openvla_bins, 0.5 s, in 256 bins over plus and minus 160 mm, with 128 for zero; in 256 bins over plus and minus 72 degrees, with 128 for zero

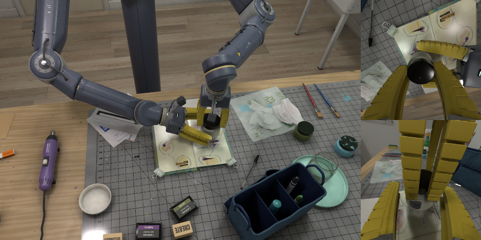R 105 28 1025, 96 22 16, -8 78 -62, 93. L 108 4 996, -1 62 79, -100 -7 4, 57. Camera 891, 1 -62 -79

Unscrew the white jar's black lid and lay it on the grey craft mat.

131 128 128 128 128 128 127 128 128 128 128 128 128 100
